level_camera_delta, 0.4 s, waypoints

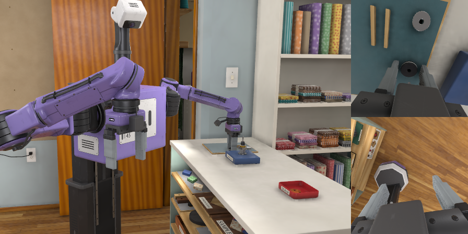R -120 274 952, 0 100 0, -61 0 -80, 94. L 291 483 1913, 0 100 0, 19 0 -98, 45. Base. Camera 506, 0 17 99, 100 -1 0

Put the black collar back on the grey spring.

R500500500 L500489500500500500478 B500500500
